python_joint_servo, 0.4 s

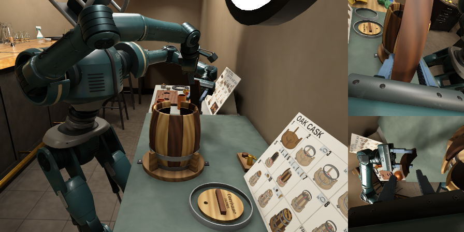R joints 122 0 -103 79 -31 51 49, 382 202 335, -17 63 -76, 19 -74 -65, 46. L joints 13 92 -25 107 157 -68 92, 360 283 214, 3 -91 -41, -99 -7 8, 48. Torso joints 378. Base. Camera 784 -668 531, -45 82 -36, 87 50 4
right.servo_j([2.121, 0.006, -1.804, 1.387, -0.541, 0.897, 0.850])
right.gripper.move(0.046)
left.servo_j([0.230, 1.604, -0.429, 1.874, 2.737, -1.196, 1.606])
left.gripper.move(0.048)
torso.move(0.378)
base.move(0.000, 0.000, 0.000)

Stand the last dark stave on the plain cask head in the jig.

right.servo_j([2.106, -0.062, -1.830, 1.365, -0.553, 0.843, 0.858])
left.servo_j([0.230, 1.603, -0.429, 1.875, 2.736, -1.194, 1.606])
left.gripper.move(0.039)
